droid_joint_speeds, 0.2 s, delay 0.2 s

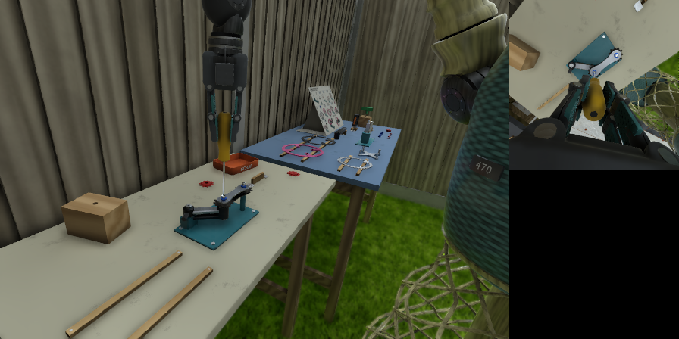R joints 152 9 20 113 -24 -45 117, 663 -113 239, 0 0 -100, -100 -7 0, 24. Torso joints 594. Camera 609 415 369, -2 -93 -38, -100 0 6

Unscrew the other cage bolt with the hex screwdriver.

[-0.01, -0.01, -0.01, 0.01, 0.00, 0.02, 0.00, 0.86, 0.000]
